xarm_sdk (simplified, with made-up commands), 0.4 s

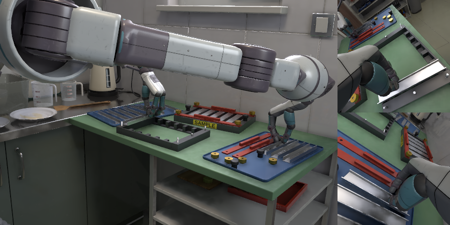R 894 -353 29, 0 -6 -100, 2 100 -6, 7, tips 21 44 153, 30 72 155, 6 72 155. L 669 129 66, -4 13 -99, -10 99 14, 0, tips 21 -49 153, 29 -65 155, 6 -66 154. Base. Camera -315 -945 477, 69 67 -27, 71 -71 2
right.set_servo_cartesian([894.4, -352.5, 29.0, -176.6, 0.1, 178.8])
right.set_gripper_position(50)
right.move_thumb(21.2, 44.3, 152.8)
right.move_index(29.7, 71.5, 154.6)
right.move_middle(5.9, 71.8, 154.7)
left.set_servo_cartesian([668.8, 129.3, 66.2, 172.1, -1.6, -173.9])
left.set_gripper_position(0)
left.move_thumb(21.4, -48.9, 152.8)
left.move_index(29.2, -65.4, 154.7)
left.move_middle(6.0, -66.0, 154.4)
base.move(0.0, 0.0, 0.0)

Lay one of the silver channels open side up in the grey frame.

right.set_servo_cartesian([894.6, -350.8, 27.0, -176.6, 0.1, 178.8])
right.set_gripper_position(52)
right.move_thumb(20.9, 43.3, 153.3)
right.move_index(29.7, 71.8, 155.1)
right.move_middle(5.9, 72.2, 155.0)
left.set_servo_cartesian([669.3, 128.9, 66.6, 170.7, -1.4, -173.9])
left.move_thumb(23.5, -64.6, 146.4)
left.move_index(28.9, -55.1, 149.9)
left.move_middle(6.6, -60.4, 151.3)
base.move(-0.1, 0.0, 0.0)
